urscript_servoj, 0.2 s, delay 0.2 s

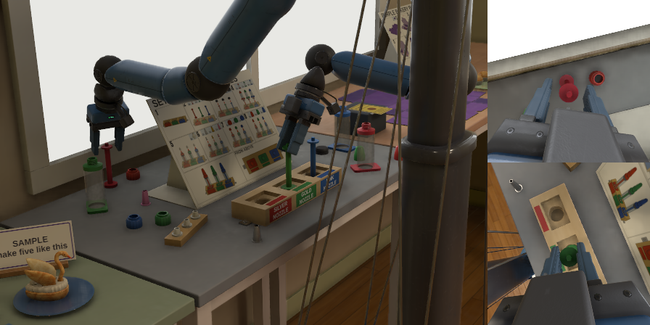R joints -31 -27 132 21 -84 -44, 263 -12 993, 11 49 -87, 97 -22 0, 27. L joints -2 34 59 7 -74 -22, 703 167 969, 32 -13 -94, -40 -92 0, 52. Torso joints 817. Base. Camera -728 1406 1554, 59 -74 -33, -79 -61 -3
servoj([-0.5450, -0.4709, 2.3034, 0.3695, -1.4625, -0.7690]) # right
rq_move(182) # right
servoj([-0.0348, 0.5911, 1.0280, 0.1268, -1.2900, -0.3882]) # left
rq_move(113) # left
set_torso([0.817])
set_base([0.000, 0.000, 0.0000])

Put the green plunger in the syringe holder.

servoj([-0.5435, -0.4768, 2.2619, 0.3718, -1.4191, -0.7867]) # right
rq_move(254) # right
set_base([0.000, 0.000, 0.0001])
